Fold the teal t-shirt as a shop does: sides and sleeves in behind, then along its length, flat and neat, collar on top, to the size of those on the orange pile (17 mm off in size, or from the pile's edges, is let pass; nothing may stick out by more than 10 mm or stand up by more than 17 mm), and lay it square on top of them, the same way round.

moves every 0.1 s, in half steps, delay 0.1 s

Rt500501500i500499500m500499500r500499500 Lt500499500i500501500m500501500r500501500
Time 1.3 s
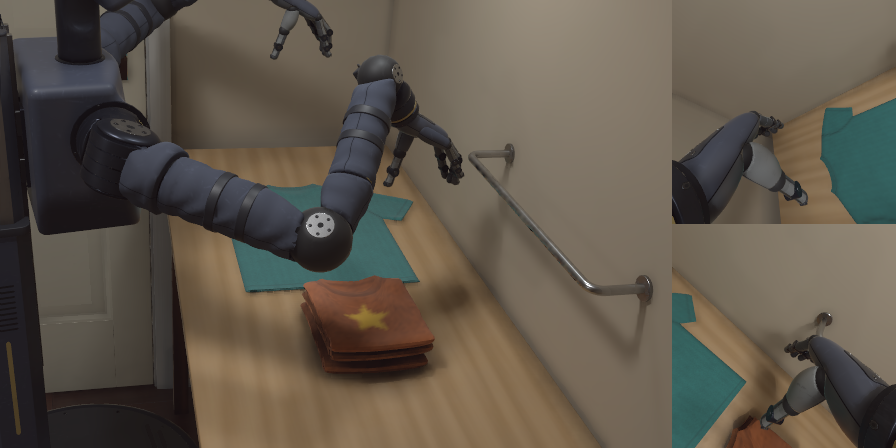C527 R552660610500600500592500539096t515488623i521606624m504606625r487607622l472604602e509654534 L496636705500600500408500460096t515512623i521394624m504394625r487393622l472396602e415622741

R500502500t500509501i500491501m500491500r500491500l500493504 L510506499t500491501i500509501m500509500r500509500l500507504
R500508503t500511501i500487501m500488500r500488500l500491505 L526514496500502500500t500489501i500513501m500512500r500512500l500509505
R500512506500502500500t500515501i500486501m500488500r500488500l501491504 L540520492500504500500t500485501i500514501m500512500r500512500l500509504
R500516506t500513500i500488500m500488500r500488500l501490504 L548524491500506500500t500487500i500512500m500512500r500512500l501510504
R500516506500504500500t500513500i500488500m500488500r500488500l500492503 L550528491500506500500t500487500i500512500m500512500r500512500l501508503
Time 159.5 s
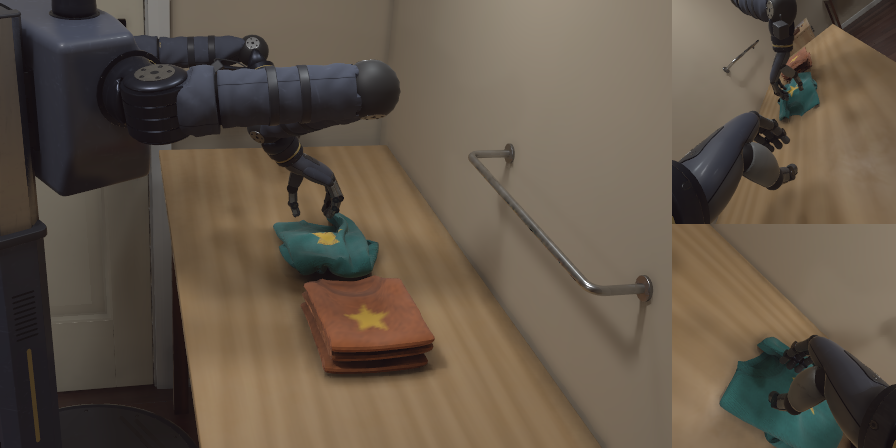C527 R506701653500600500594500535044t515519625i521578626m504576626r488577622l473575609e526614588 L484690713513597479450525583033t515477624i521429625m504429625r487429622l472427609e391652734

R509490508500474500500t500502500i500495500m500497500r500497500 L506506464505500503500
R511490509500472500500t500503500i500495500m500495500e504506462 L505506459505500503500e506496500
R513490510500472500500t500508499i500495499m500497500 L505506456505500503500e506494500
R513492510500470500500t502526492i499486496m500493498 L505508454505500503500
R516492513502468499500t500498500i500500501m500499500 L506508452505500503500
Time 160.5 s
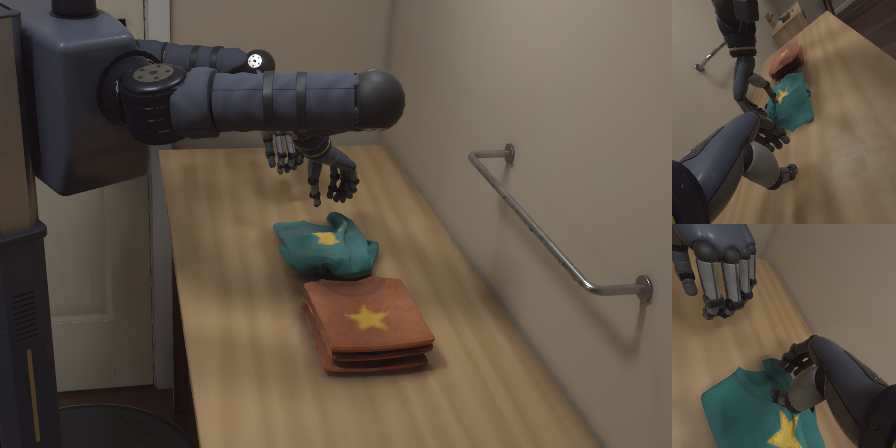C527 R513696659500600500563500578032t515524624i521570625m504570625r488571622l473573609e526613572 L486695690507599489448513585033t515477624i521429625m504429625r487429622l472427609e396653732

R517498517500468500500e499498490 L505508448505500503500
R520500517501470502500e499506493 L505510451505500503500
R520500517501472502500e500502494 L505508451505500503500
R520500517502472499500e500502503 L506508452505500503500
R518500518502472499500e501504502 L506508455505500503500
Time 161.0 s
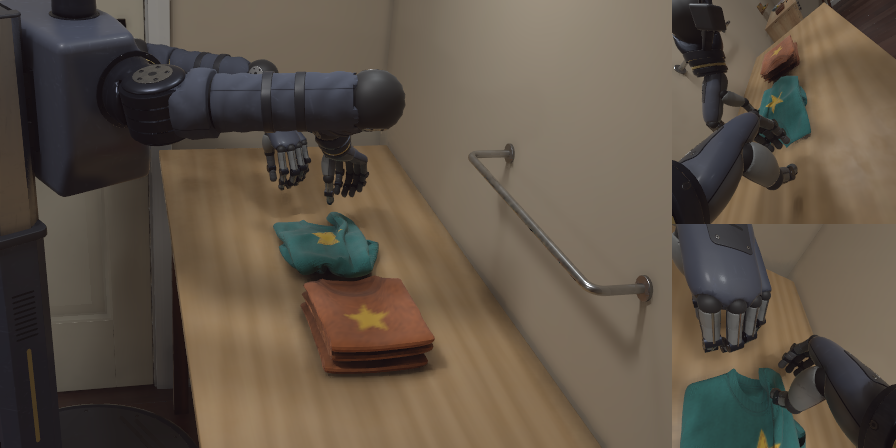C527 R518696663499600500538501593033t515523624i521571625m504571625r488571622l473573609e526612570 L488697676503600494448507585033t515477624i521429625m504429625r487429622l472427609e402653729

R517502517500474500500e501502507 L505508459505500503500
R517502517500478500500e501500510 L504506462504500502500
R516504515500480500500e501508510 L504506465504500502500
R513502512500480500500 L504504470504500502500
R512500511502484499500 L502504475504500502500
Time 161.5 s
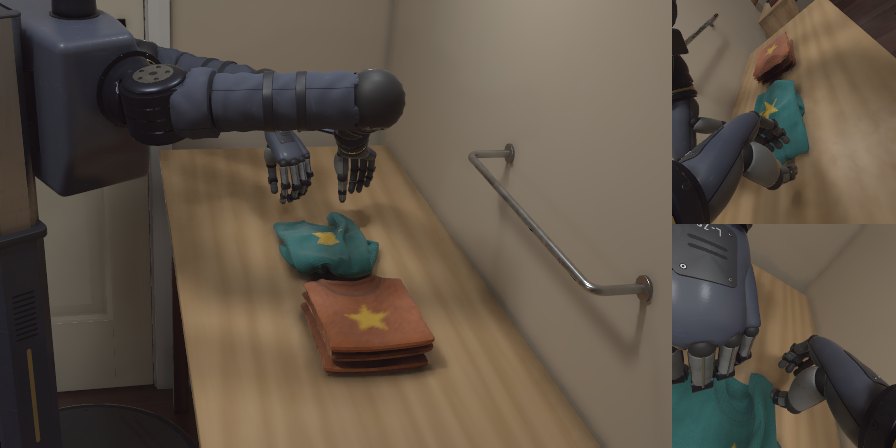C527 R523696668500600500516500599033t515523624i521571625m504571625r488571622l473573609e526613572 L489699666501600499448502585033t515477624i521429625m504429625r487429622l472427609e409653725

R507500508502492499500 L501502486
L500500494
R500500500
hold
hold
L500506500
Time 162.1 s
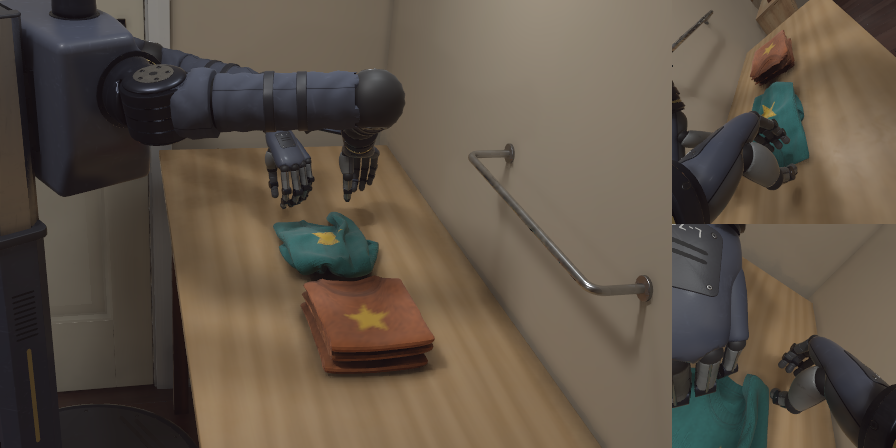C527 R525697670500600500509500600033t515523624i521571625m504571625r488571622l473573609e527613574 L490700662500600500448500585033t515477624i521429625m504429625r487429622l472427609e411653724

L500510500
L500512500
L502510499
L502510499
L502512499
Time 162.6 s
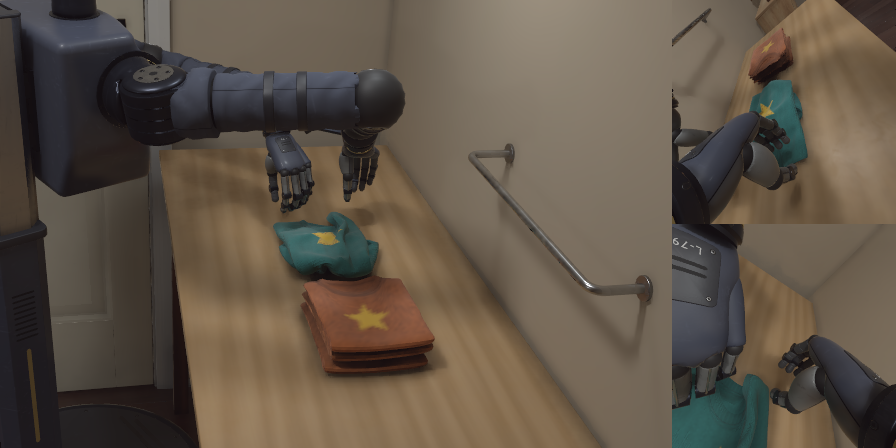C527 R525697669500600500509500600033t515523624i521571625m504571625r488571622l473573609e527613573 L490702662500600500448500585033t515477624i521429625m504429625r487429622l472427609e411654723

L500512500
L500512500
L500512500
L502510499
L502510499
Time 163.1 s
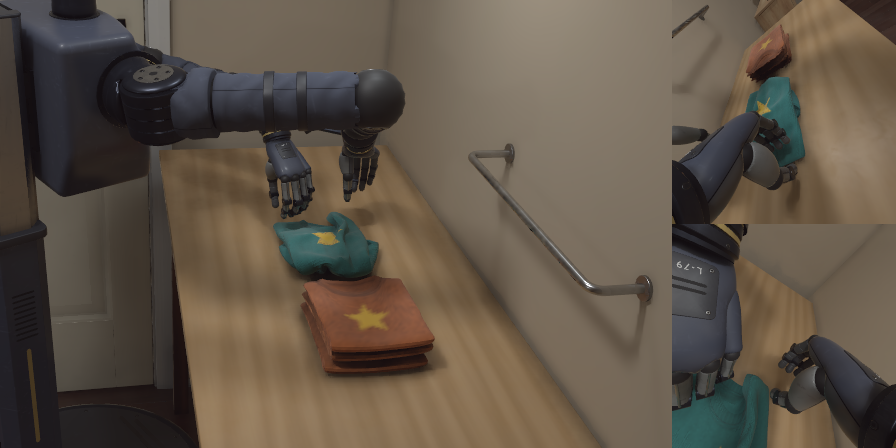C527 R525697669500600500509500600033t515523624i521571625m504571625r488571622l473573609e527613573 L490706662500600500448500585033t515477624i521429625m504429625r487429622l472427609e411656723

L502510499
L500512500
L500512500
L502512499e502498499
L502510499
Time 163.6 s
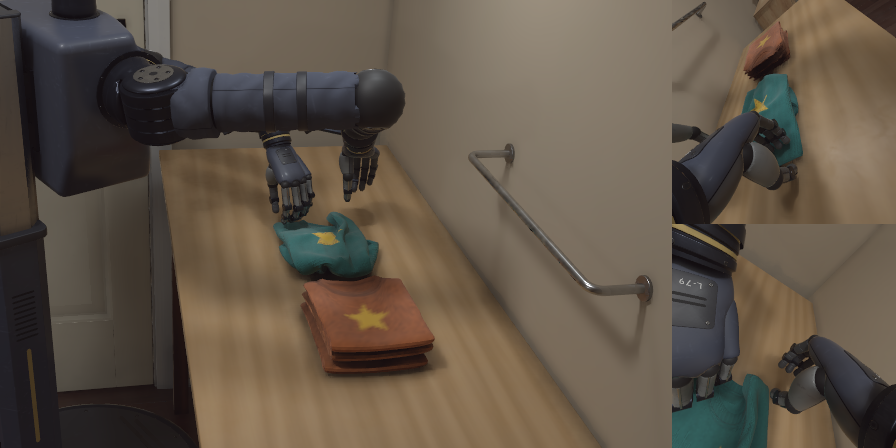C527 R525697669500600500509500600033t515523624i521571625m504571625r488571622l473573609e527613573 L491709662500600500448500585033t515477624i521429625m504429625r487429622l472427609e411657722

L500508500
L500508500
L500508500
L500508500
L500508500
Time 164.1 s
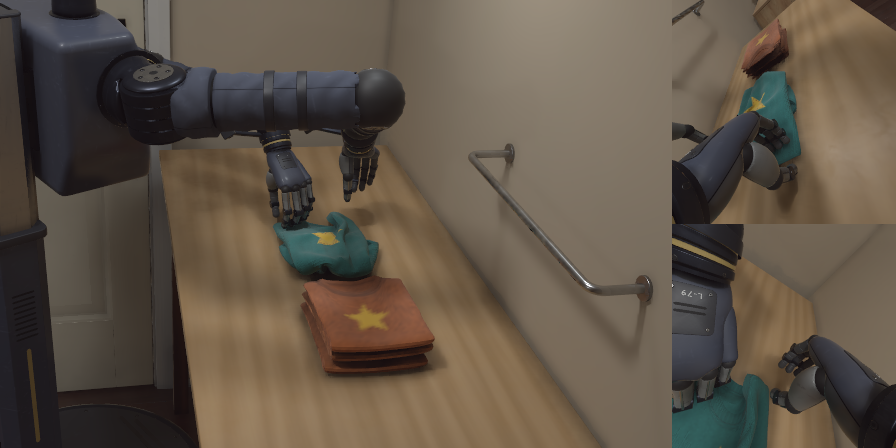C527 R525697669500600500509500600033t515523624i521571625m504571625r488571622l473573609e527613574 L491711662500600500448500585033t515477624i521429625m504429625r487429622l472427609e411657721

L500508500
L500508500
L500508500
L500510500
L500500500m500499500
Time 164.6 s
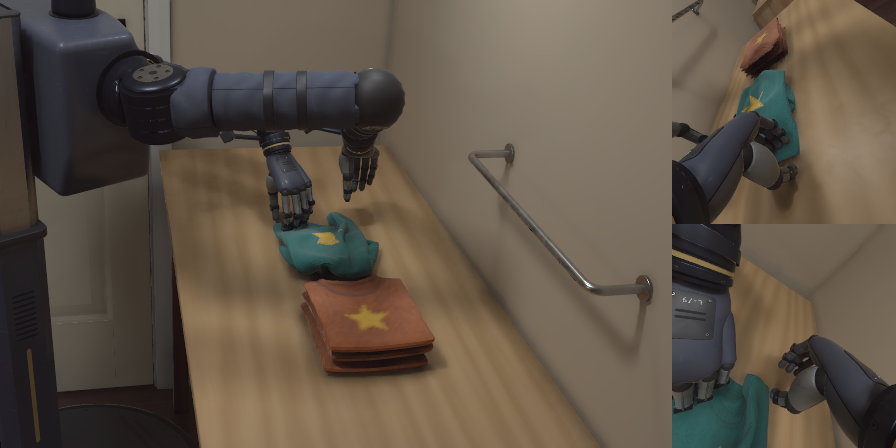C527 R524697669500600500509500600033t515523624i521571625m504571625r488571622l473573609e527613574 L491713661500600500448500585032t515477624i521430625m504430625r487429622l472427609e411658721

hold
Li500499501
hold
Li499499501m500499501
hold
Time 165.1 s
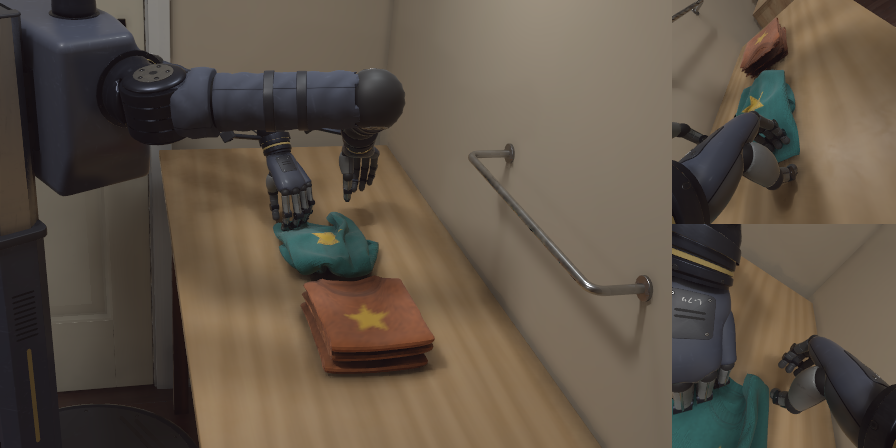C527 R524697669500600500509500600033t515523624i521571625m504571625r488571622l473573609e527613574 L491712661500600500448500585033t515477624i521430626m504429625r487429622l472427609e411658721

hold
L500504503m500499500
Li500499500
L500506500
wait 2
L500506503
hold
Li501499500
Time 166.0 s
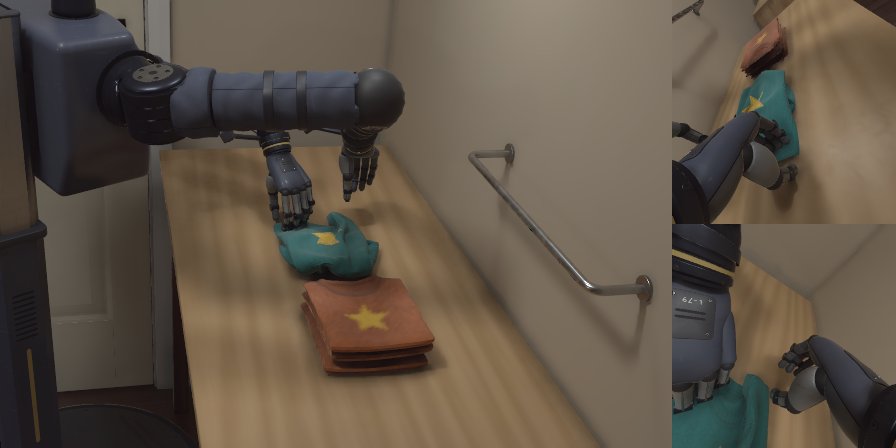C527 R524697669500600500509500600033t515523624i521571625m504571625r488571622l473573609e527613574 L491713662500600500448500585033t515477624i521429626m504429625r487429622l472427609e411659721

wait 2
L500506500t500496500i500504500m500504500r500505500l500505500
L500506497
L502506496t500496500i500505500m500504500r500505500l500505500
Lt500497500i500505500m500504500r500506500l500506500
L500506497t500497500i500504500m500504500r500505500l500506500
L500506497t500497500i500505500m500504500r500506500l501506500
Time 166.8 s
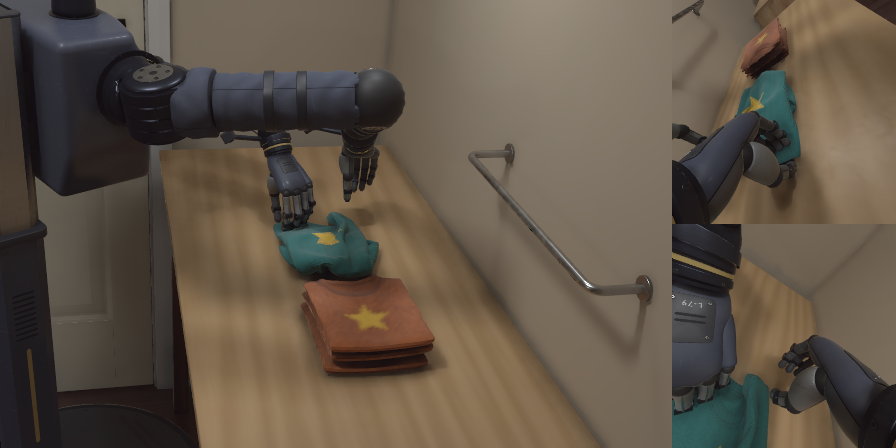C527 R525697669500600500509500600033t515523624i521571625m504571625r488571622l473573609e527613574 L491713661501600500448500585024t515473624i521434625m504434625r487435622l472433610e412659720

L500506497t500496500i500505500m500504500r500506500l501506500
L502508499i500505500m500504500r500506500l500506500
L502508499t500496500i500505500m500504500r500506500l500506500
L500508497t500496500i500505500m500504500r500506500l500506500
L500508497t500496500i500505500m500504500r500506500l500506500
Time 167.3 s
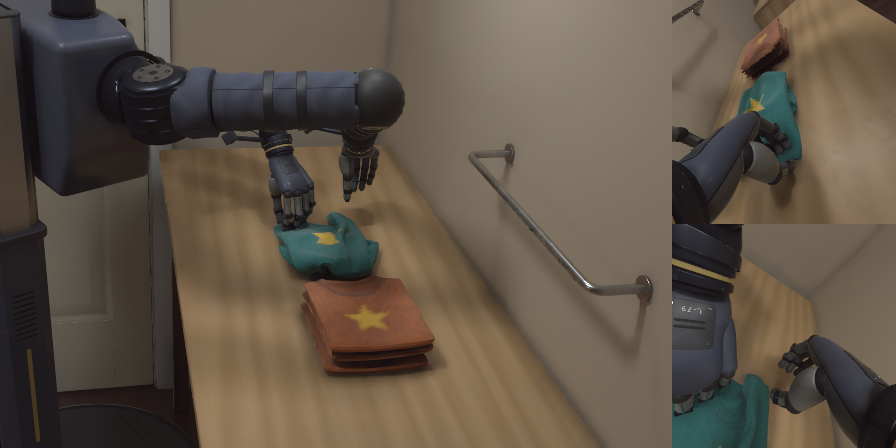C527 R524697669500600500509500600033t515523624i521571625m504571625r488571622l473573609e527613574 L492713659501600500448500585013t515468624i521440625m504440625r487444622l472443610e413659720

L502508499t500496500i500505500m500504500r500506500l500506500
L500508500t500496500i500505500m500504501r500506499
Lt500495500i500505500m500504501
Lt500495500i500506499m500504500
L497508503t501494500i500507499m500506500
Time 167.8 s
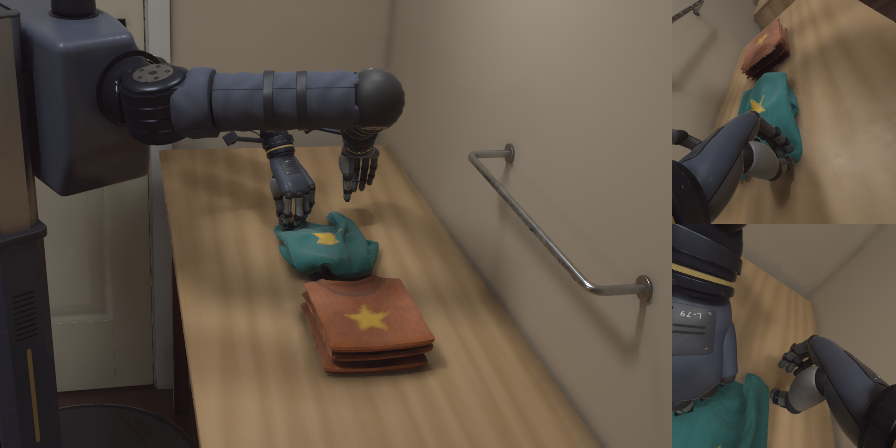C527 R524697669500600500509500600033t515523624i521571625m504571625r488571622l473573609e527613574 L493713658501600500448500585002t514464625i521446626m504446626r487453621l472450610e414659719

Lt501492499i500502499
Lt501495499i499502499m500504499
Lt502478492i498511496m500505497
Lt505462482i498519491m501510494
Lt508450470i497526486m501513492
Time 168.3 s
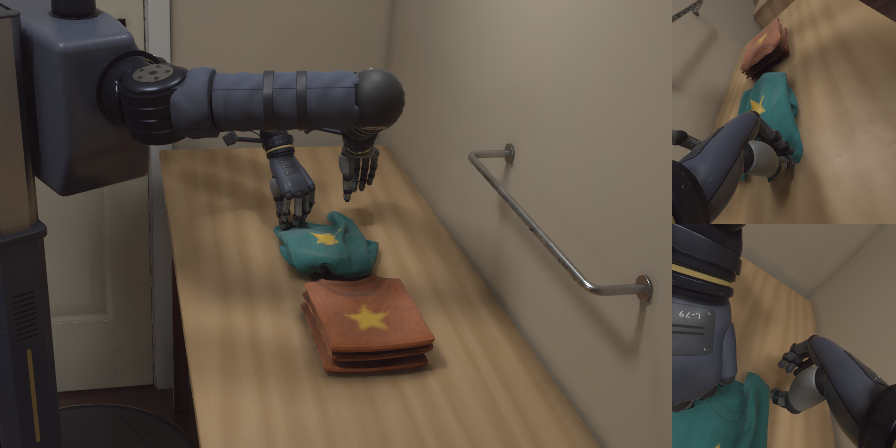C527 R524697669500600500509500600033t515523624i521571625m504571625r488571622l473573609e527613574 L493713658501600500448500585000t514464626i521450625m504450626r487453621l472451610e414659719

hold
hold
hold
R494510502
R491522505
R490528506
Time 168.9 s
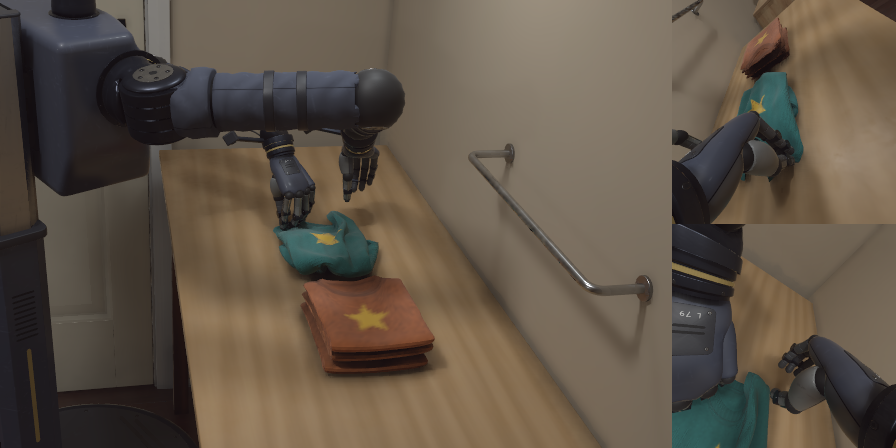C527 R524697670500600500509500600033t515523624i521571625m504571625r488571622l473573609e527614574 L493713659501600500448500585000t515463625i522449626m505449626r487453621l472451610e414659719

R490528506
R490528503
R494528502
R497528503
R498526501
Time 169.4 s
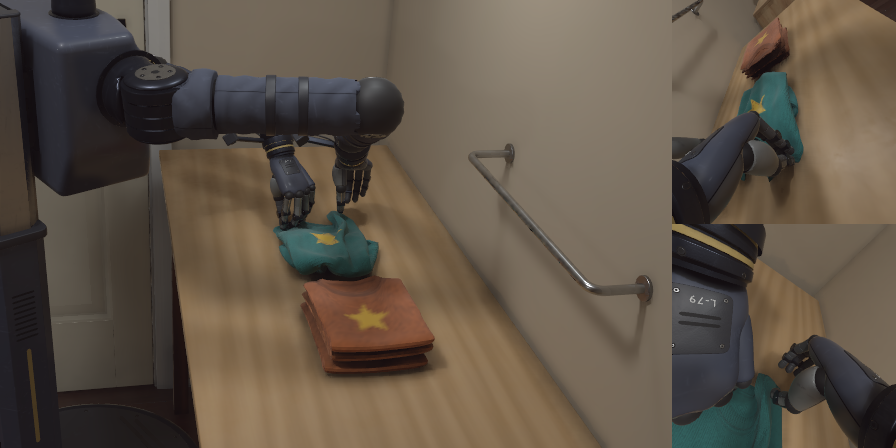C527 R522705671500600500509500600033t515523624i521571625m504571625r488571622l473573609e527618577 L493713659501600500448500585000t515463625i522449626m505449626r487453621l472451610e414659719

R504520502
R511512501
R514508501
R515506503
R514506504
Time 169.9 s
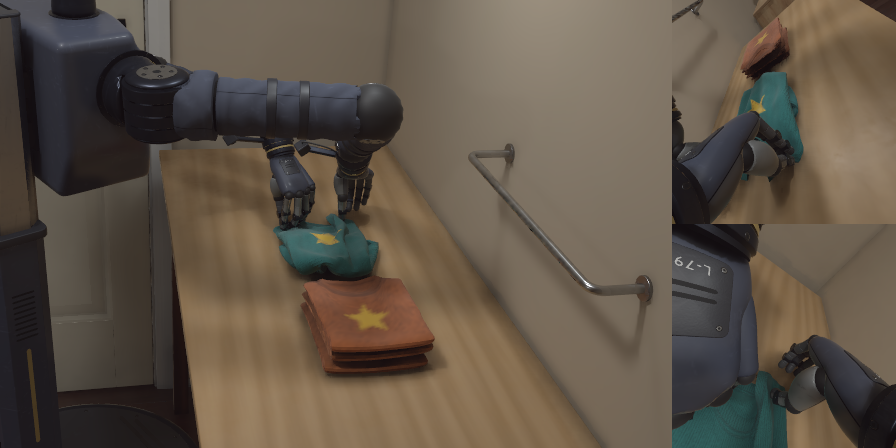C527 R523709671500600500509500600033t515523624i521571625m504571625r488571622l473573609e527621578 L493713659501600500448500585000t515463625i522450626m505449626r487453621l472451610e414659719

R514506504
R515504503e502508499
R514502501e500514497
R516502500
R516504500
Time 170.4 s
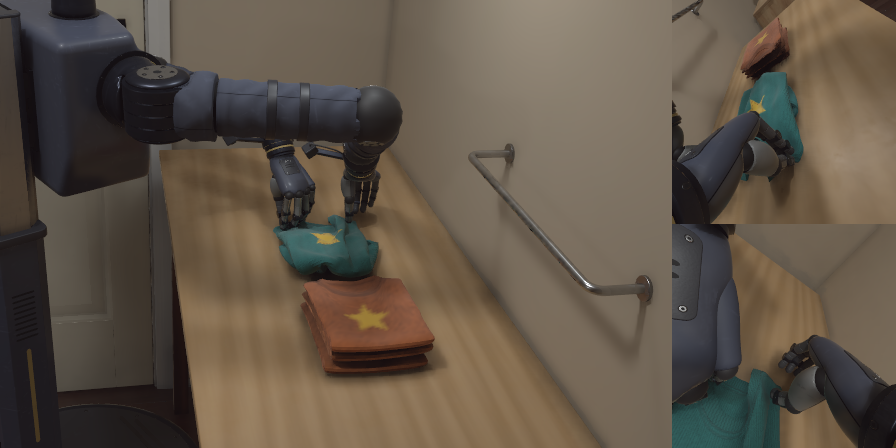C527 R527711672500600500509500600033t515523624i521571625m504571625r488571622l473573609e527622579 L493713659501600500448500585000t515463625i522450626m505449626r487453621l472451610e414659719

R515504503
R514504504
R515502503
R515500503
R515500503
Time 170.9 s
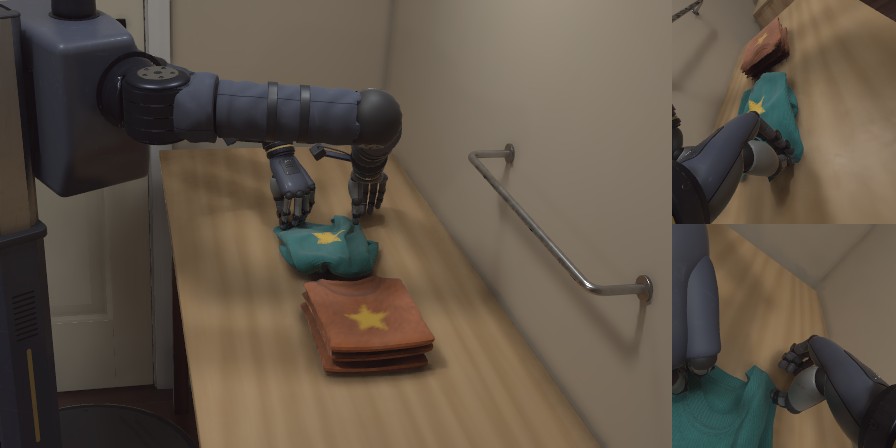C527 R531711672500600500509500600033t515523624i521571625m504571625r488571622l473573609e527623579 L493713659501600500448500585000t515463625i522450626m505449626r487453621l472451610e414659719

R514502501
R510502502
hold
hold
hold
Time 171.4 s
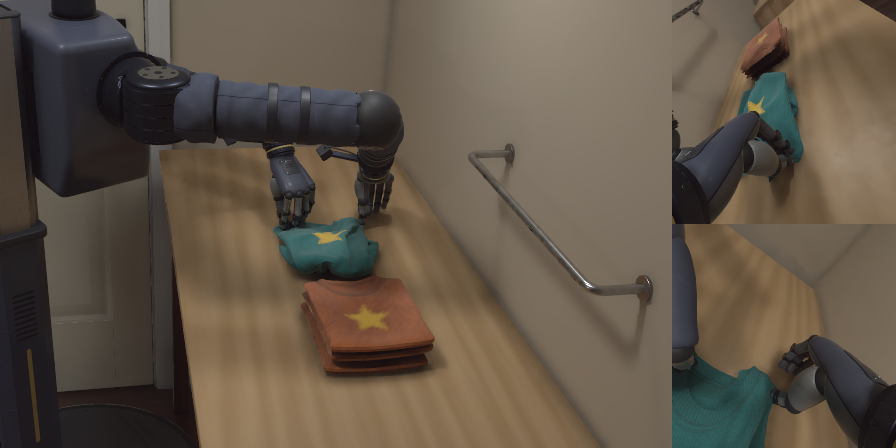C527 R534712673500600500509500600033t515523624i521571625m504571625r488571622l473573609e527624579 L493713659501600500448500585000t515463625i522450626m505449626r487453621l472451610e414659719

R499492498
R497484497
R496480495
R495480494
R489486493
R484492493
